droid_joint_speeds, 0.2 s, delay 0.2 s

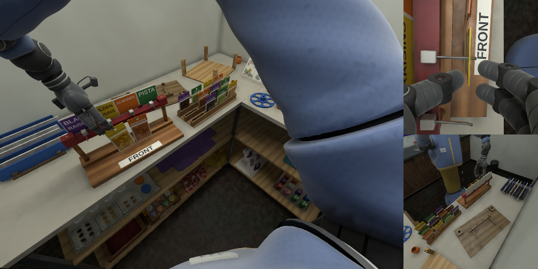R joints 125 -7 -116 96 -71 34 -14, 658 176 213, 1 -23 -97, -94 -34 7, 14, tips 0 -19 176, 15 17 178, -15 17 178. Torso joints 640. Base. Camera 133 -26 635, 64 -22 -74, -32 -95 0

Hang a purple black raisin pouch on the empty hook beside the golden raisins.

[0.11, 0.28, -0.15, 0.16, 0.05, -0.04, -0.25, 0.91, 0.000, 0.000, 0.000, 0.000, 0.000, 0.000, 0.000, 0.000, 0.000, -0.002, 0.000, 0.000, 0.00]
